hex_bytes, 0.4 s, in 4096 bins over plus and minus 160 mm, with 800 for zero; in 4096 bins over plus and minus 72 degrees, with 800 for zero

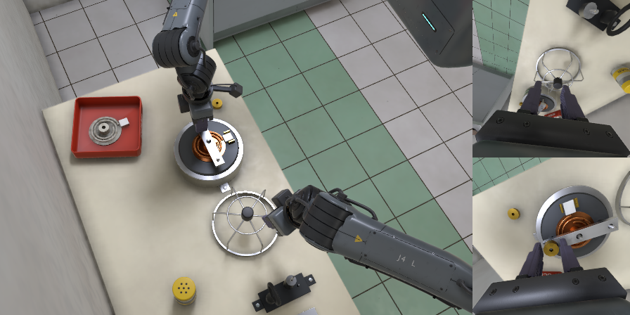R -49 1117 613, 0 100 0, 27 0 -96, 35. L 128 1051 348, -22 94 26, -76 0 -65, 39. Base. Camera 1219, 3 91 42, 100 -4 0

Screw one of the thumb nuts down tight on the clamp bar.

7FE8058007FF7FD604FFF800800800800800800965800800800
